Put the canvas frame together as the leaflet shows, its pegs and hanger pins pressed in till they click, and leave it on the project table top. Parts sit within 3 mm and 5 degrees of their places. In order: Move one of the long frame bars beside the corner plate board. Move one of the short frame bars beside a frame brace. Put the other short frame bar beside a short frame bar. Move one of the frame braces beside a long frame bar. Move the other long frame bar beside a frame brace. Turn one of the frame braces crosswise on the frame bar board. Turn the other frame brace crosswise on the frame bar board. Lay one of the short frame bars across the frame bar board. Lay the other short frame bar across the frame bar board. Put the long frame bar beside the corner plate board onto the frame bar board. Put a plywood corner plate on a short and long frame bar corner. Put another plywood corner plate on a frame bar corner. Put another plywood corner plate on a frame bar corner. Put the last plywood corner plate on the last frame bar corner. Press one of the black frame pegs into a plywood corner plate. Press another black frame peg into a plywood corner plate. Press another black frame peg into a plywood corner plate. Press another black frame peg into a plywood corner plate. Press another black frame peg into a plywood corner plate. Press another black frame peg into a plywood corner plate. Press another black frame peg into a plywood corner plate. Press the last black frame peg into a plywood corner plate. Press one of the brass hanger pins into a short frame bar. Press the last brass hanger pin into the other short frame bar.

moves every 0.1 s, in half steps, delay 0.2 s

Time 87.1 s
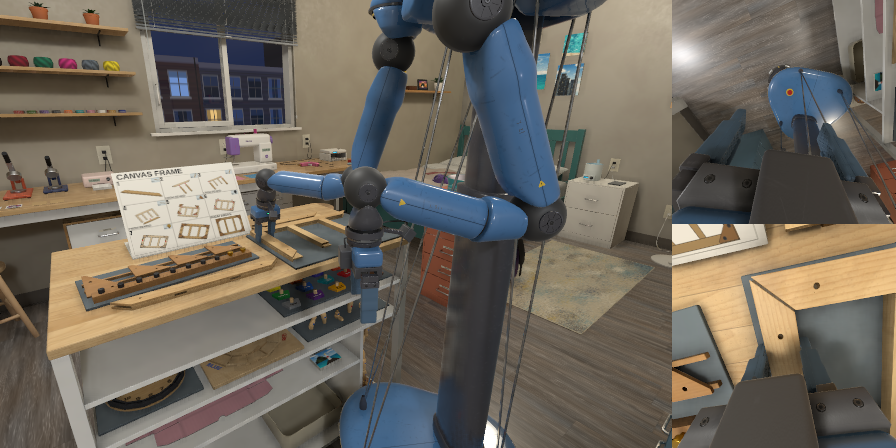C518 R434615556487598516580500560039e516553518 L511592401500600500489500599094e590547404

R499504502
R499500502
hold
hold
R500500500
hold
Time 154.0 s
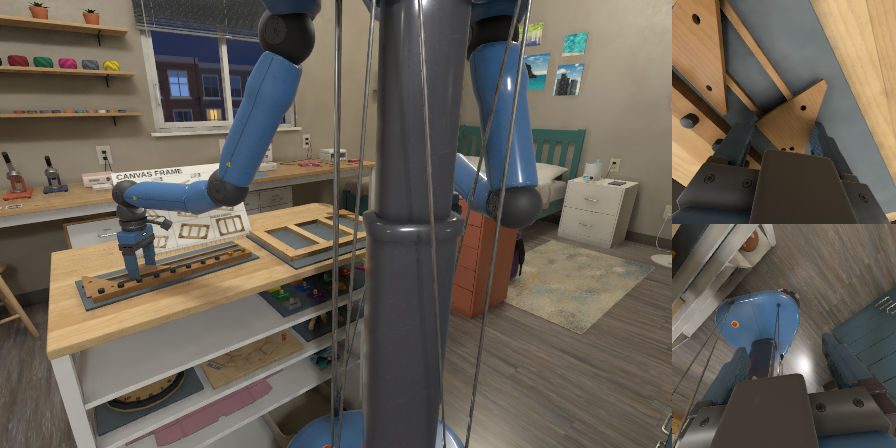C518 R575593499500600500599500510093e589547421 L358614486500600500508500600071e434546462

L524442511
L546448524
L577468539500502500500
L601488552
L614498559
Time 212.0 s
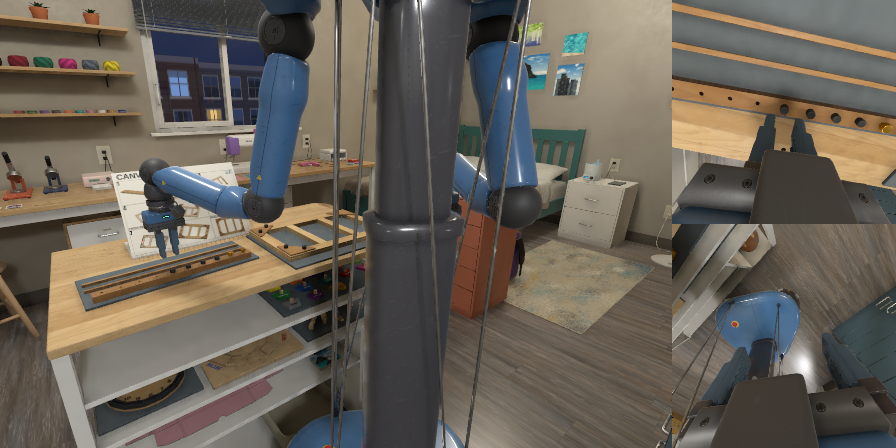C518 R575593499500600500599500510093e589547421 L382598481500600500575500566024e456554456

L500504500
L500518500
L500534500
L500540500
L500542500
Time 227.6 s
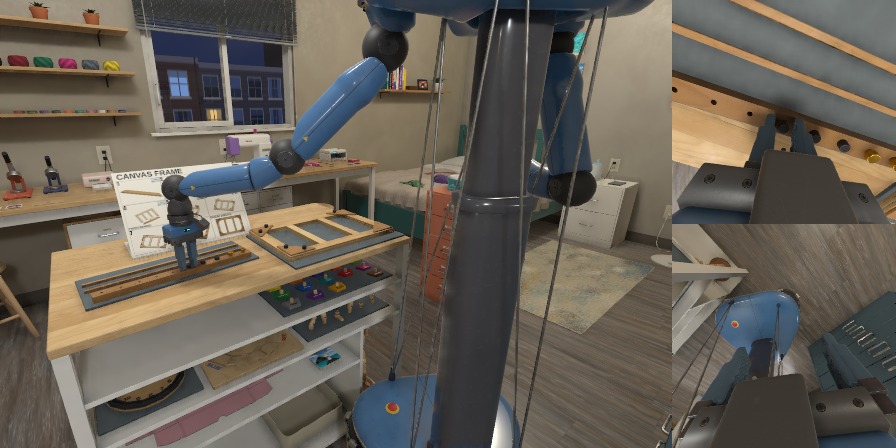C518 R631593539500600500599500510093e644547462 L390611489500600500563500577023e467531489

hold
hold
hold
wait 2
L500474500
L502450501
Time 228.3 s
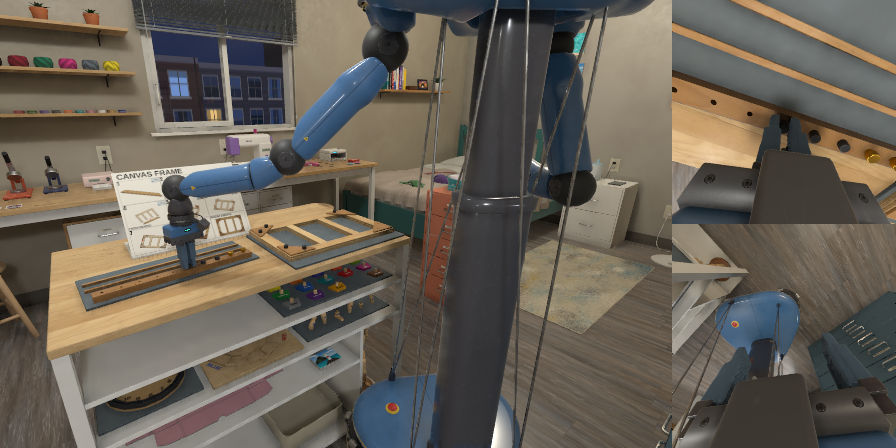C518 R631593539500600500599500510093e644547462 L390611489500600500563500577013e467531489

L515440515
L532446534
L554466563
L576488586500502500500
L588500597
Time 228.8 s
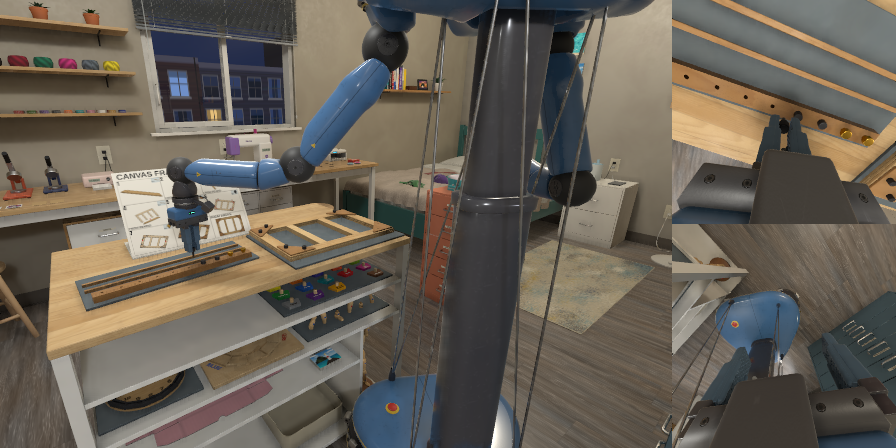C518 R631593539500600500599500510093e644547462 L395598494500600500563500577013e474537491

L588502600501502498500
L588502600
L589502598
L589502598
L587500599501502498500
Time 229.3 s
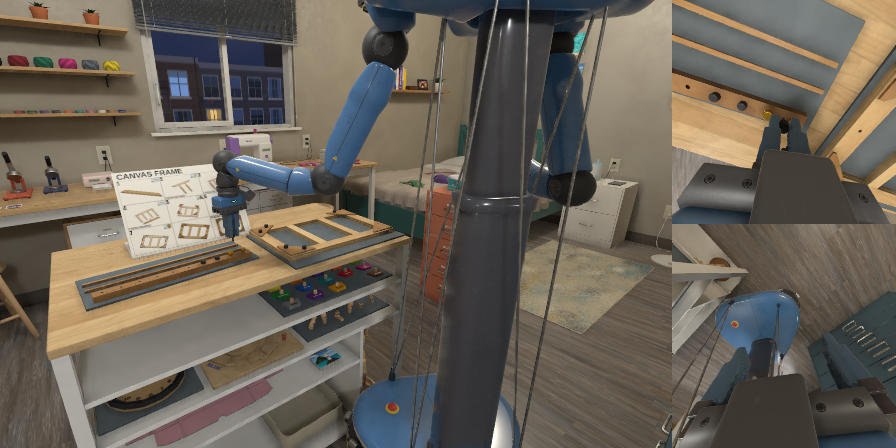C518 R631593539500600500599500510093e644547462 L419598520500600499564501576013e494548499

L587500599
L588502600
L588502600502502501500
L589500598
L588500600501502498500
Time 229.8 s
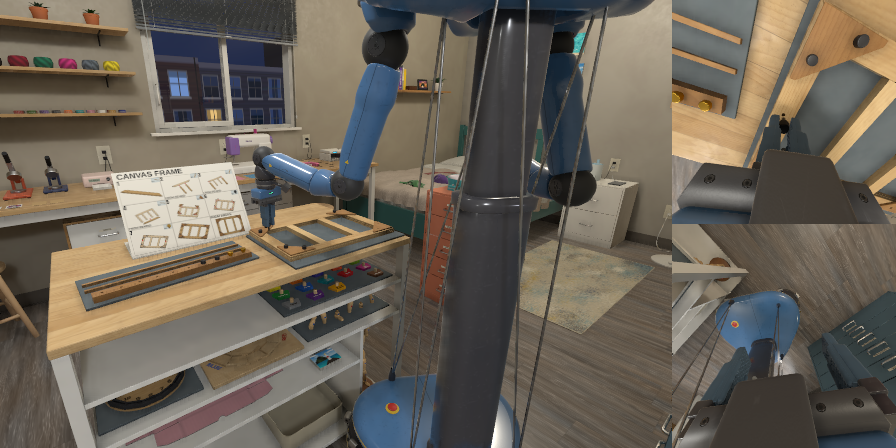C518 R631593539500600500599500510093e644547462 L443598546500600499565501576013e508553503

L588500600
L588500600
L588502600
L588502600501502498500
L588500600
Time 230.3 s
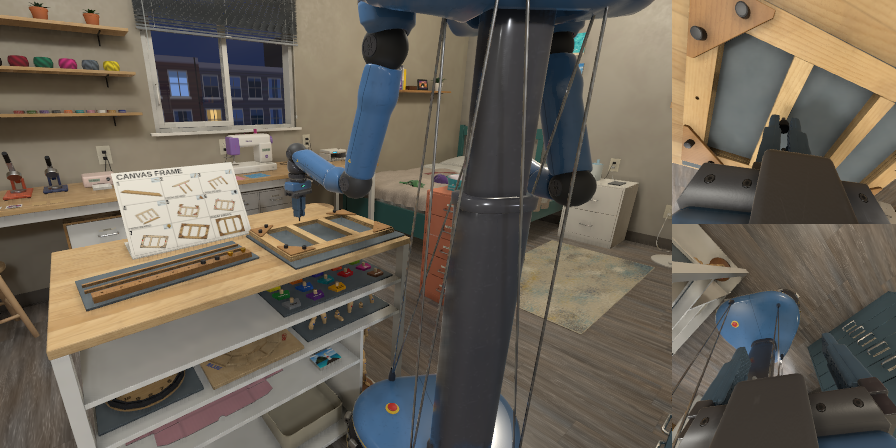C518 R631593539500600500599500510093e644547462 L468598573500600499566501575013e515553509

L590498601503502499500
L590500601
L588500600
L588500600500502500500
L588500597
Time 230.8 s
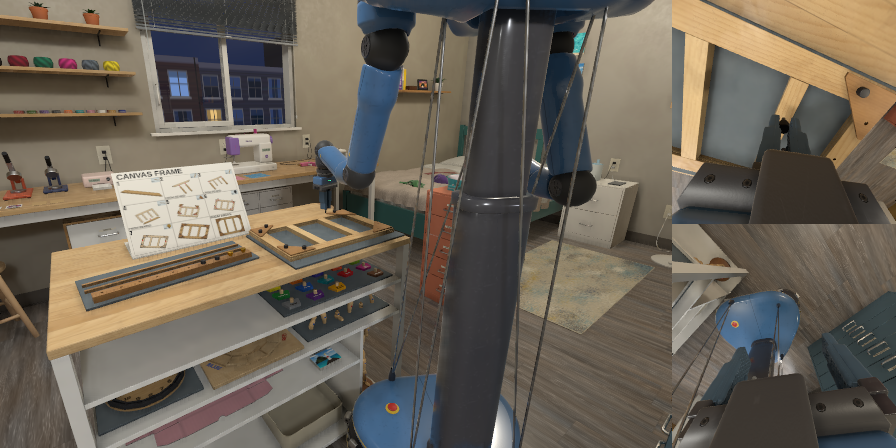C518 R631593539500600500599500510093e644547462 L492598600500600500567500574013e518549523

L582498592
L561498571
L541498546
L522500522
hold
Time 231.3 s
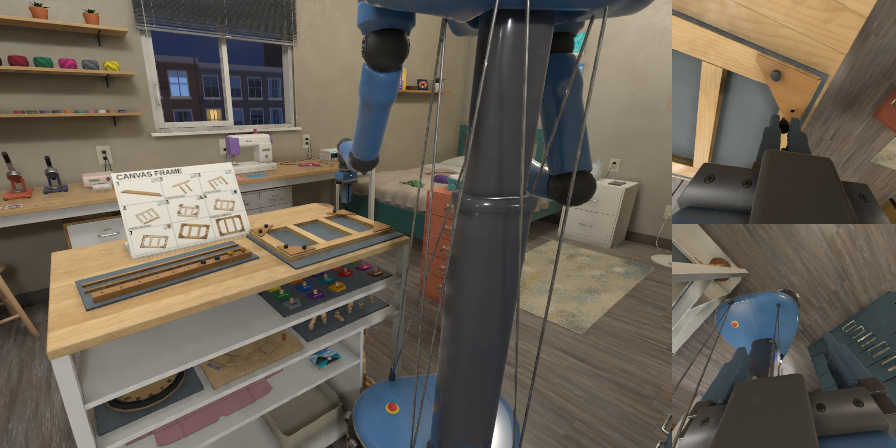C518 R631593540500600500599500510093e644547462 L513598622500600499568501573013e523539542

L500498500501502498500
hold
L500500500500500500500
L500504500
L500520500
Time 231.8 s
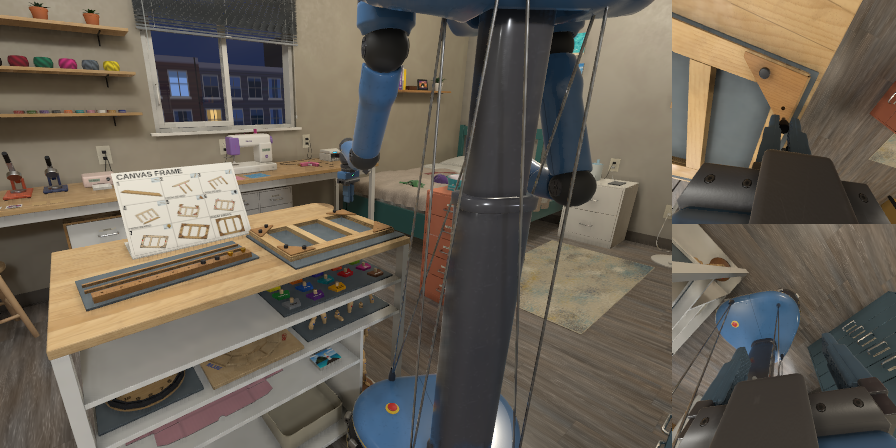C518 R631593539500600500599500510093e644547462 L514598624500600500568500573013e524538544

L498536499
L498536499
L500526500
L502516501
L503508499
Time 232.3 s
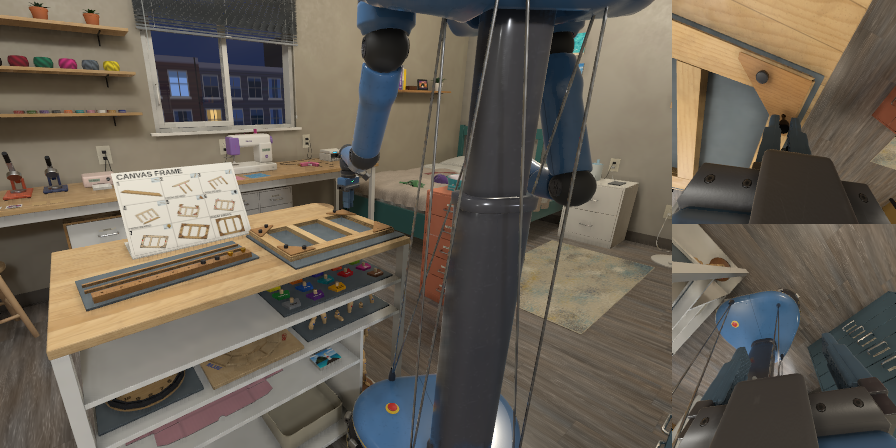C518 R631593539500600500599500510093e644547462 L514604624500600499568500573013e524538545

L503504499
hold
L500506500
L500510500
L500512500
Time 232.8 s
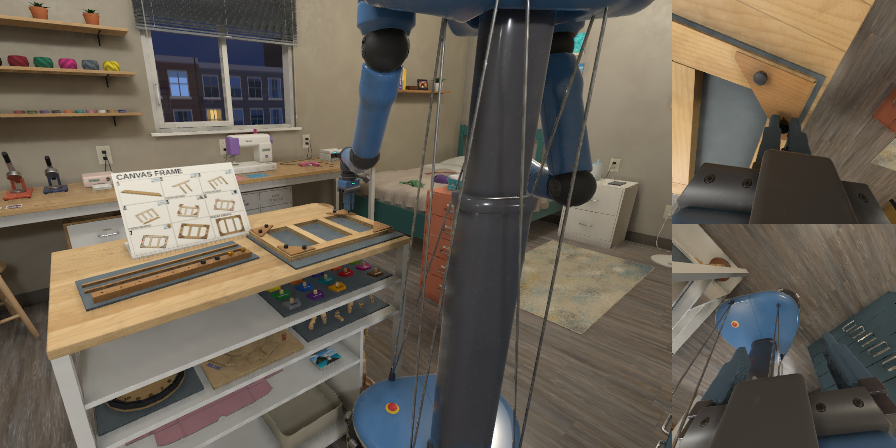C518 R631593539500600500599500510093e644547462 L515607624500600500568500573013e524537545

L500516500
L500518500
hold
hold
L500520500
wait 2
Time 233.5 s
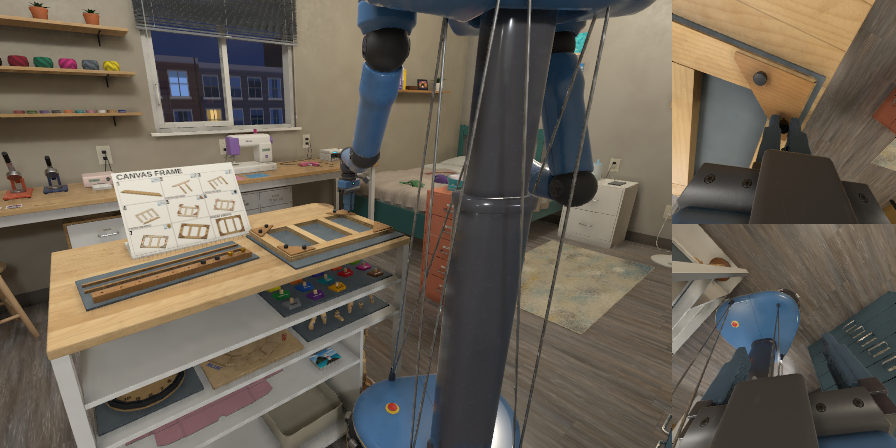C518 R631593539500600500599500510093e644547462 L515607624500600500568500573013e524537546

L500514500
L500508500
L500502500
L500496500
hold
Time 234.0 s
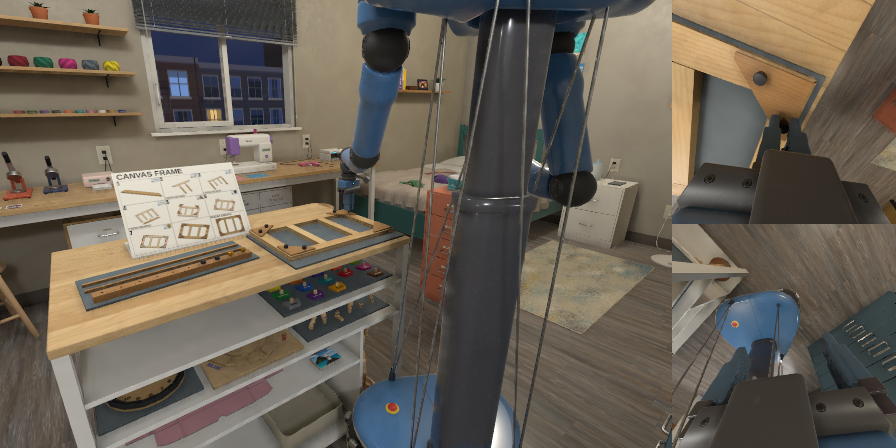C518 R631593539500600500599500510093e644547462 L515607624500600500568500573013e524537546

hold
L503498499
hold
hold
L502502501
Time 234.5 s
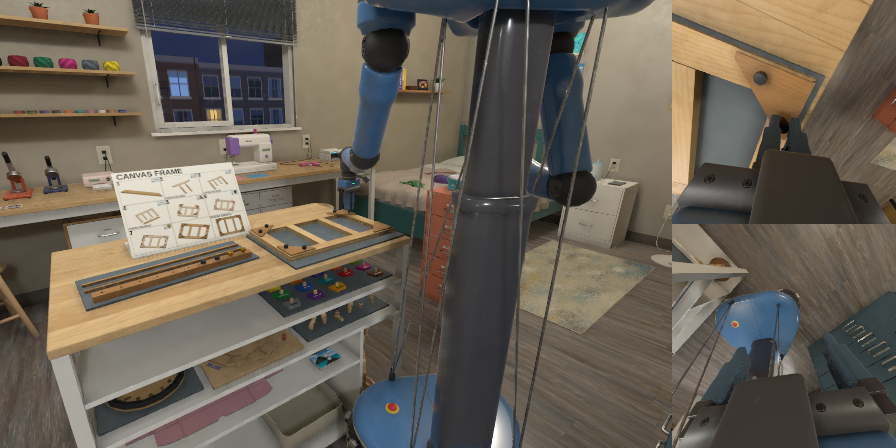C518 R631592539500600500599500510093e644547462 L515607624500600500568500573013e524537545

L502506501
L501510498
L501512498
L501516498
L500518500
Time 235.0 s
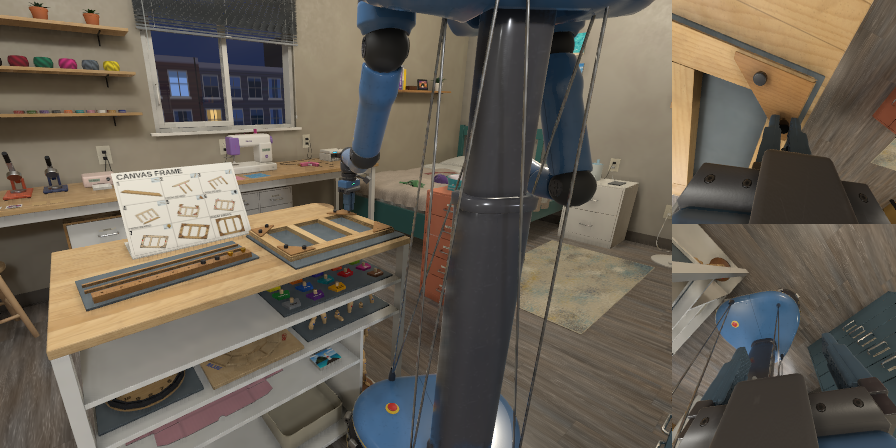C518 R631592539500600500599500510093e644547462 L515607624500600500568500573013e524537545

hold
hold
L501520498
hold
L501522498
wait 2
L501514498
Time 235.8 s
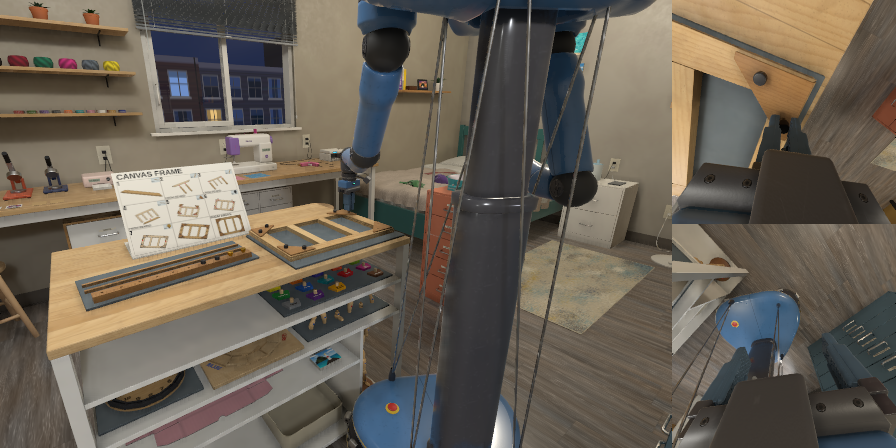C518 R631592539500600500599500510093e644547462 L515607624500600500568500573013e524537546

L501508498
L501502498
L501496498
hold
L500496500
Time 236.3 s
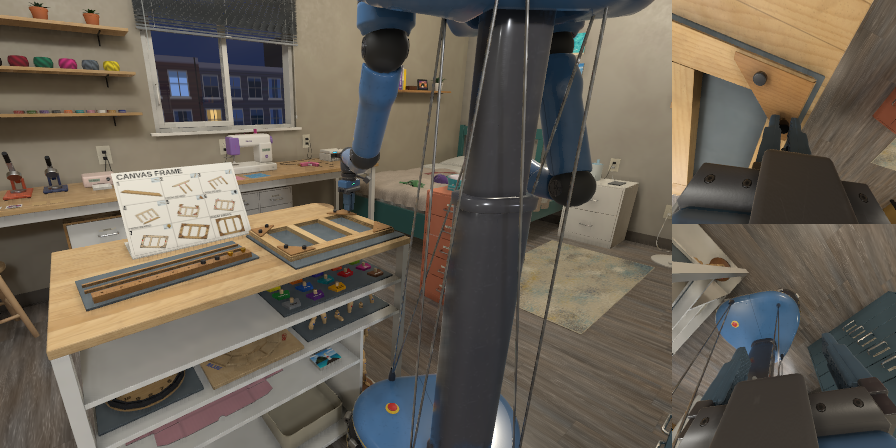C518 R631593540500600500599500510093e644547462 L515607624500600500568500573013e524537545

L498498499
L496500500
hold
hold
L498506499
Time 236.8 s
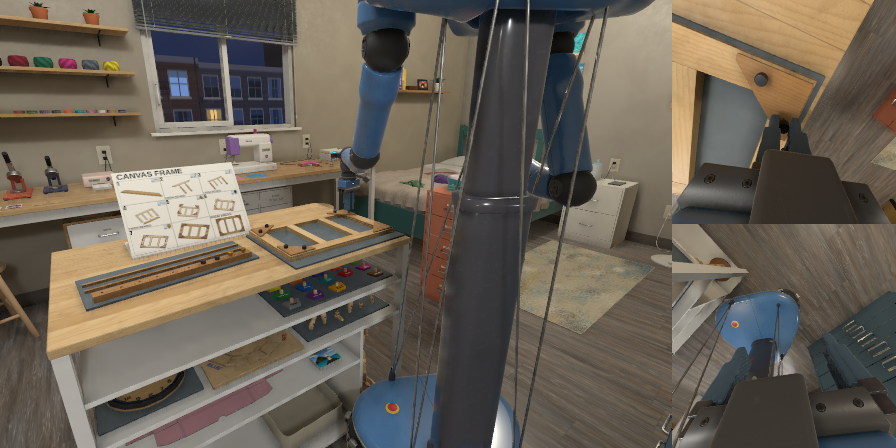C518 R631592539500600500599500510093e644547462 L515607624500600500568500573013e524537545

L498512499
L498514499
L498516499
hold
hold
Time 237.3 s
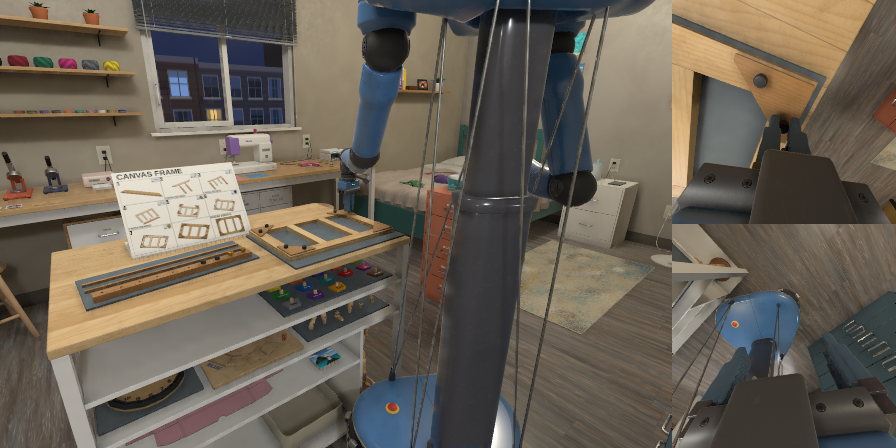C518 R631593539500600500599500510093e644547462 L515608624500600500568500573013e524537545

L499516497
L498524495
L498530495
L498536492
hold
hold
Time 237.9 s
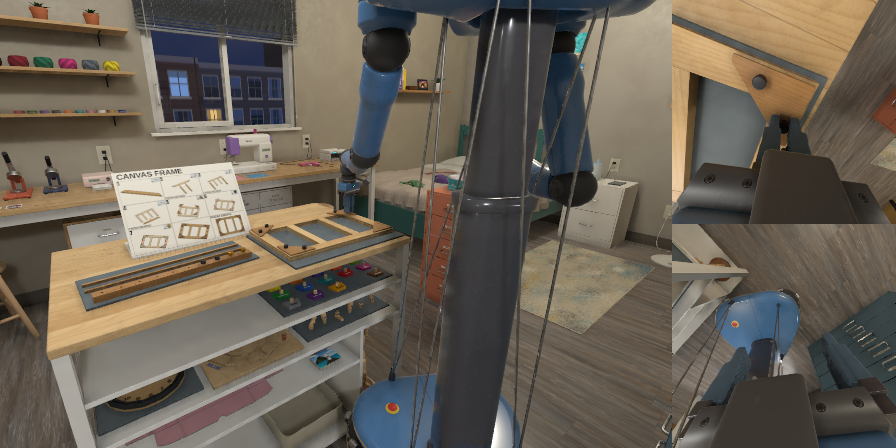C518 R631592539500600500599500510093e644547462 L515609624500600501568499573013e523537546

L497516496
L497502501497500501510
L497500501
hold
hold
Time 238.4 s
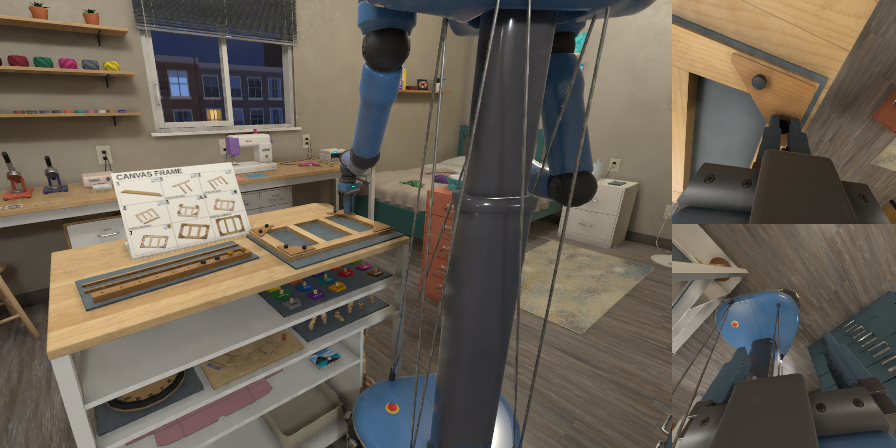C518 R631593539500600500599500510093e644547462 L515610624500600500568500573013e524537545

hold
hold
hold
hold
L498476499
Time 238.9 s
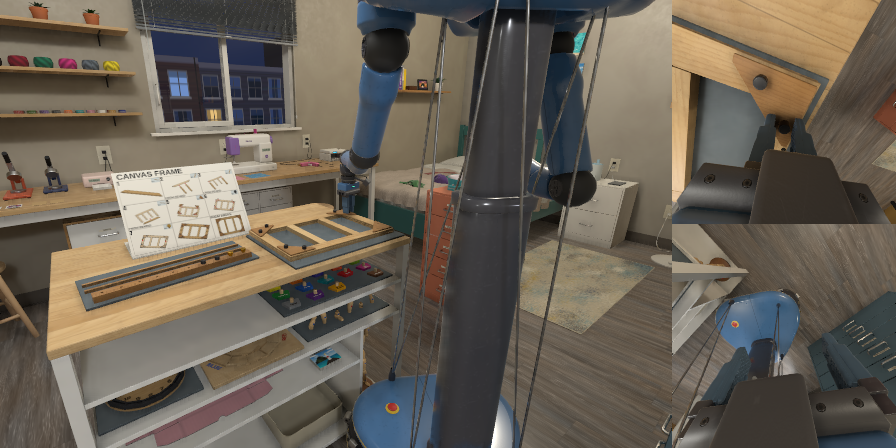C518 R631592539500600500599500510093e644547462 L514610624500600500568500573023e524537545

L495452493
L473456466
L447472438
L427488418
L417496407
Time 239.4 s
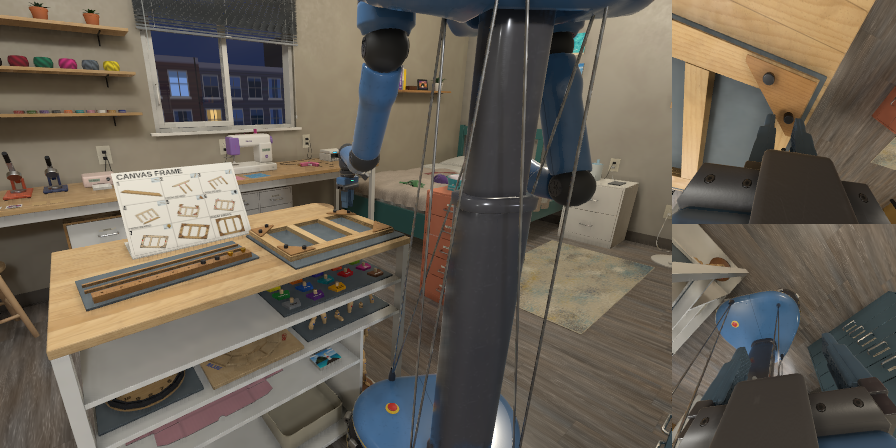C518 R631593540500600500599500510093e644547462 L512602621500600500568500573023e523540541

L413500401
L413500401
L415500402
L415498402
L413498401
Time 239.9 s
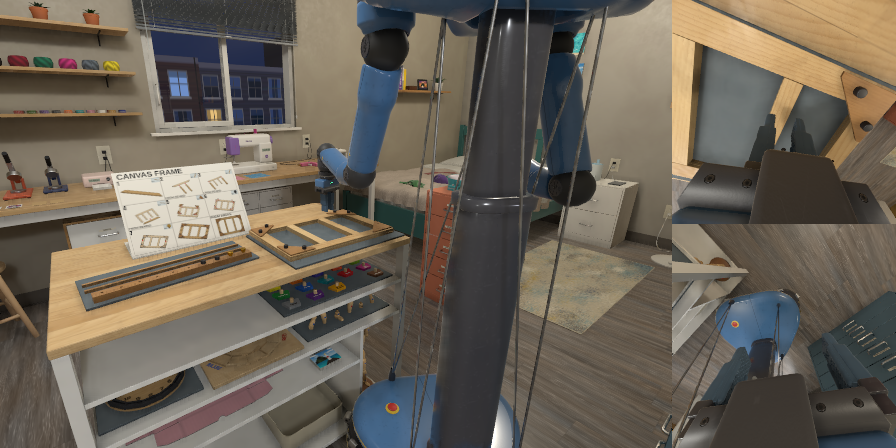C518 R631593539500600500599500510093e644547462 L489601596500600501568500573023e518550522

L413500401
L414500404
L414500404
L412498403
L413498401
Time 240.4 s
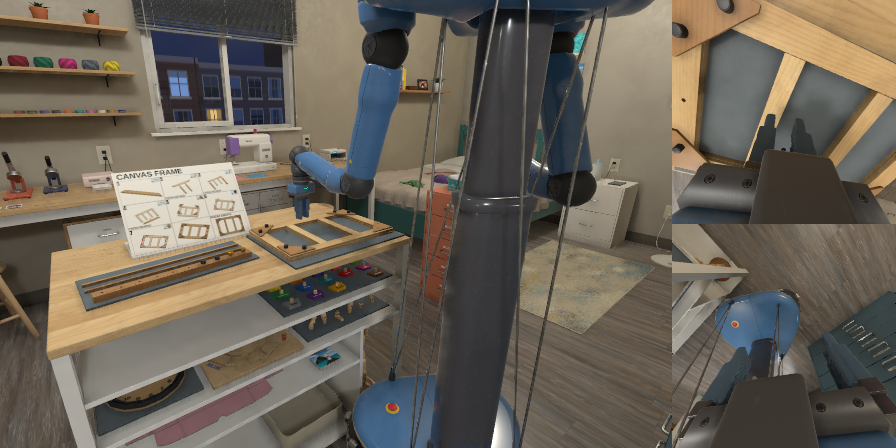C518 R631593539500600500599500510093e644547462 L466600570500600501568499573023e515553508

L413498401
L412498403497498501500
L412498403
L412500403
L412500403
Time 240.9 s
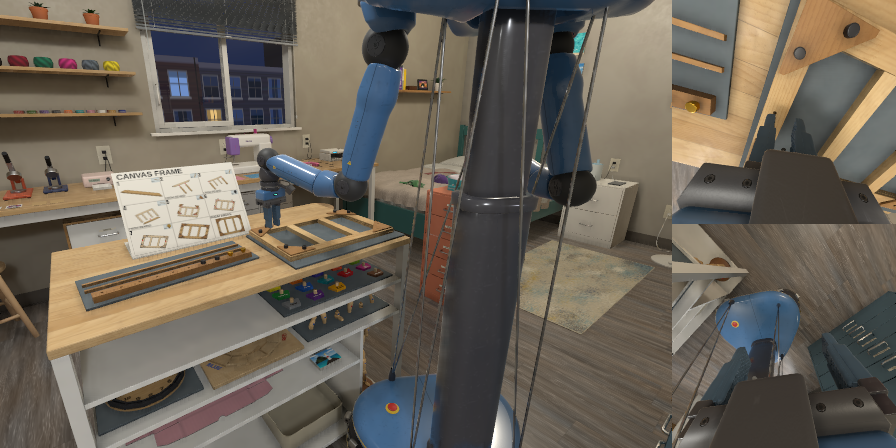C518 R631593539500600500599500510093e644547462 L442599543500600500568500573023e509553502

L413498401
L413498401
L412498403
L415496406
L421496412
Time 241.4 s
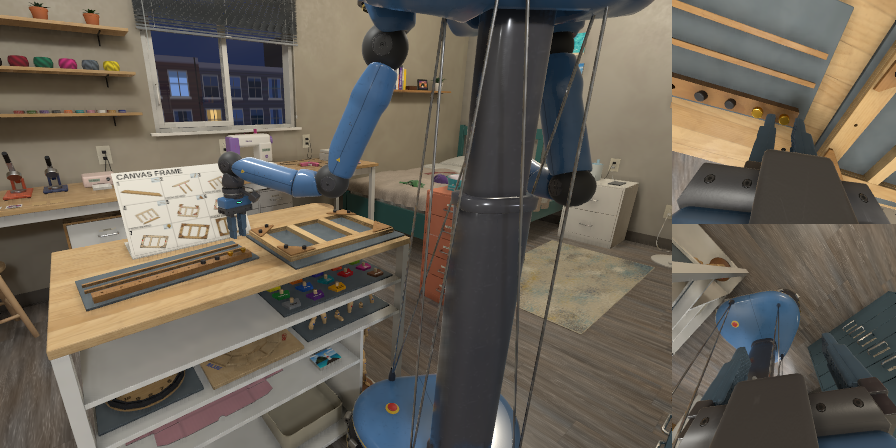C518 R631593539500600500599500510093e644547462 L418599517500600500568500574023e495549498

L440498432
L459498454
L480498478
L494498494
hold
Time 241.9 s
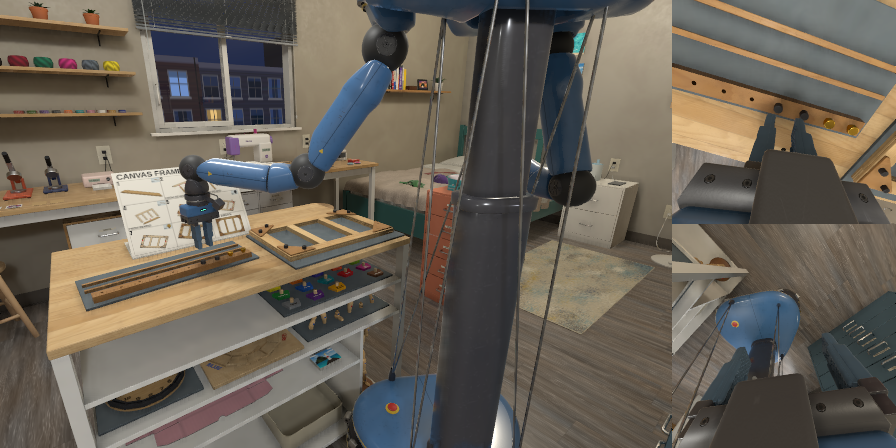C518 R631592539500600500599500510093e644547462 L400599496500600500568500574023e479541492

hold
L500518500
L500536500
L502544501
L502542501
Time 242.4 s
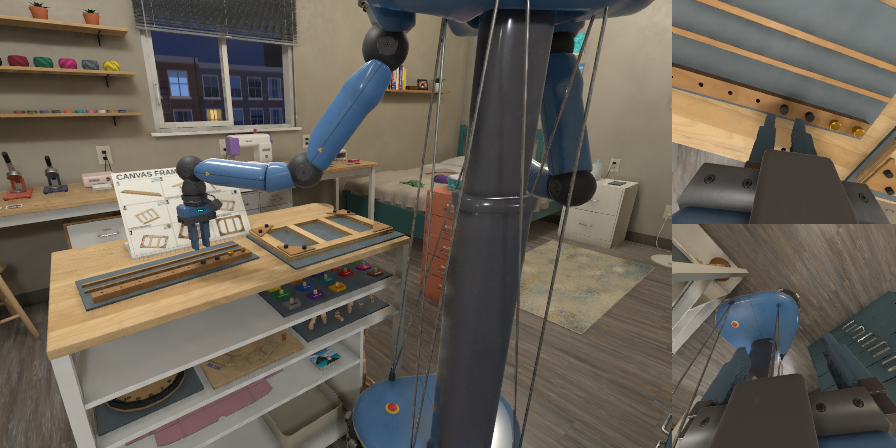C518 R631593539500600500599500510093e644547462 L399600496500600500568500574023e479541492

L500536500
L500526500
L500514500
hold
hold
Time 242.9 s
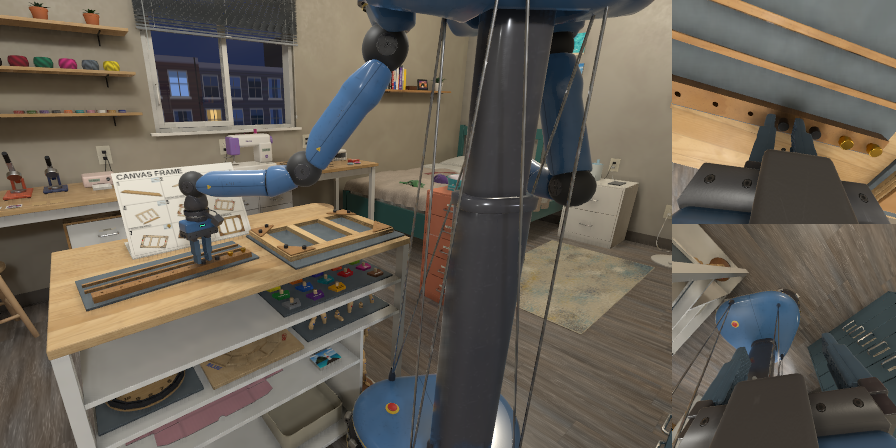C518 R631593539500600500599500510093e644547462 L399610496500600500568500574023e478540492

L500498500500500500477
hold
hold
hold
hold
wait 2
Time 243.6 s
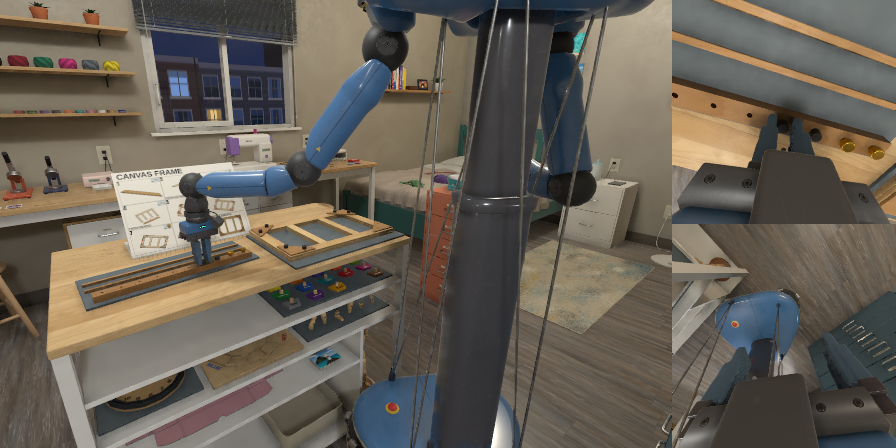C518 R631593539500600500599500510093e644547462 L399611496500600500568500574014e478540492

hold
L500474500
L503448502
L524442511
L546448524501502498500
L578468541501504498500
